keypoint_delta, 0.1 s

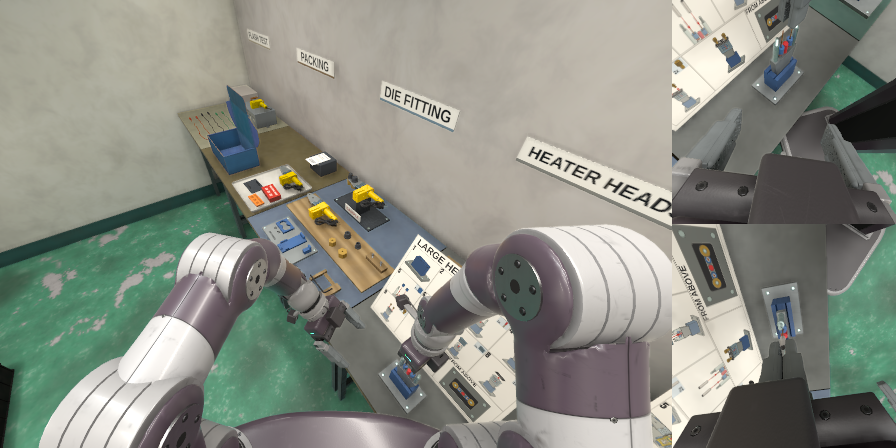R 178 657 238, 0 100 2, -82 1 -57, 5. L 36 676 292, 63 72 -30, -43 0 -90, 94. Base. Camera 828, 0 69 73, 100 0 0

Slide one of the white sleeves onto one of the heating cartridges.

R500515499505501504497501499 L500500500 B500500500
